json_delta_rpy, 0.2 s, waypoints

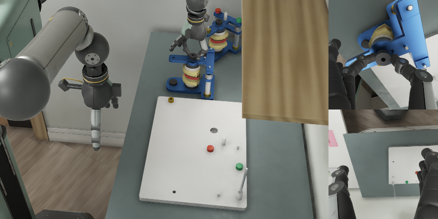R 351 -133 379, 0 0 -100, 0 100 0, 126, tips 0 -75 145, 23 74 147, 0 74 147, -23 74 147. L 570 450 171, -2 -1 -100, 85 -53 -1, 22, tips 0 21 145, 23 -79 144, 0 -19 146, -23 -85 142. Base. Camera 585 -939 1223, -6 72 -70, 100 9 0

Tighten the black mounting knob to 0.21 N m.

{"right": {"position": {"x": -0.3, "y": -0.4, "z": 0.1}, "rotation": {"roll": 0.1, "pitch": -0.1, "yaw": 0.0}}, "left": {"position": {"x": -0.6, "y": -1.1, "z": 0.4}, "rotation": {"roll": -0.4, "pitch": 0.0, "yaw": -27.1}, "grip": 0.06, "thumb": {"thumb_x": 0.0, "thumb_y": -14.9, "thumb_z": -5.7}, "index": {"index_x": 0.0, "index_y": 1.4, "index_z": 0.4}, "middle": {"middle_x": 0.0, "middle_y": 22.9, "middle_z": -9.7}, "ring": {"ring_x": 0.0, "ring_y": 1.9, "ring_z": 0.4}}, "base": {"forward": 0.0, "left": -0.1, "turn_left": 0.0}}
